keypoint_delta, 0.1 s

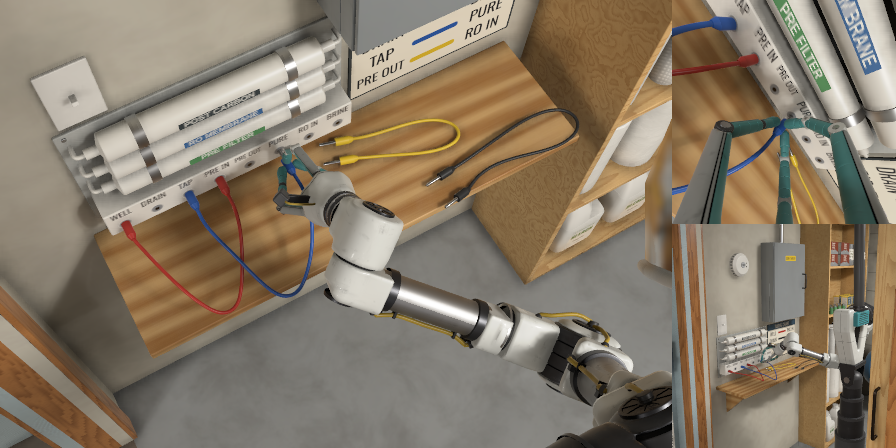R -74 1209 682, -41 59 70, 63 -37 69, 10, tips 0 -13 200, 6 3 197, -12 8 200. Base. Camera 2092, 0 90 43, 100 0 0

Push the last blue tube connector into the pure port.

R511505505474487490483494497t500498500i503502500m498501500 B500500500
